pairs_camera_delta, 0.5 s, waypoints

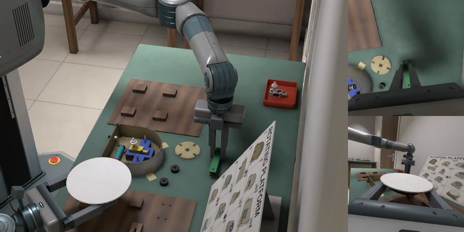R -183 170 1385, 82 -37 43, 57 51 -65, 114. L 123 105 1578, 2 78 63, 97 14 -20, 17. Base. Camera 1093, -2 -78 -63

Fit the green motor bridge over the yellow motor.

R: position x=+0 y=+0 z=-1 rotation rx=+0.0 ry=+0.2 rz=-0.2 grip=-3 | L: position x=-43 y=-60 z=-38 grip=-1 | base forward=+0 left=+0 turn_left=+0.0
